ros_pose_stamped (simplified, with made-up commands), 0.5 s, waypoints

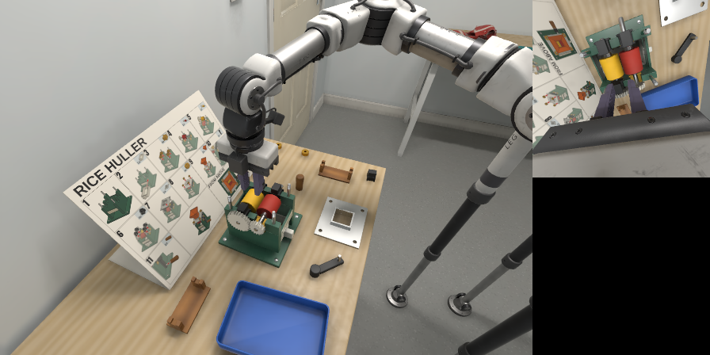R 751 25 185, -1 -2 -100, -91 41 0, 24. Base. Camera 669 437 614, 8 -71 -69, -100 -9 -2
pose: {position: {x: 0.7505, y: 0.0248, z: 0.1851}, orientation: {x: 0.544, y: -0.839, z: 0.006, w: 0.011}}
gripper: {position: 0.0238}
base: {forward: 0.0000, left: 0.0000, turn_left: 0.000}

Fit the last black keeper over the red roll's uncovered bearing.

pose: {position: {x: 0.5970, y: -0.0848, z: 0.1862}, orientation: {x: 0.267, y: -0.964, z: 0.000, w: 0.006}}
gripper: {position: 0.0418}
base: {forward: -0.0001, left: -0.0002, turn_left: 0.000}
